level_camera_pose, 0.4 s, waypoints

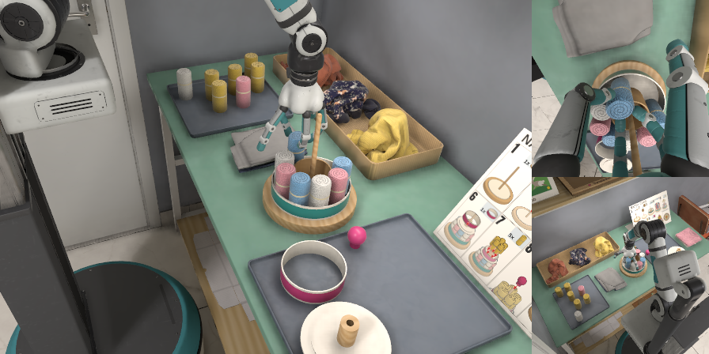R 97 640 910, -1 100 0, 74 1 -67, 38, tips 0 -26 147, 96 -31 142, 16 22 146, -16 22 146, -96 -31 142. Base. Camera 1574, 2 65 76, 100 -3 0
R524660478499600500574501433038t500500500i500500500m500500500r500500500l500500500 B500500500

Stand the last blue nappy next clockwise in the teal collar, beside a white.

R524667477500600500574500433023t500504498i498501501m498497499r502497499l502501502
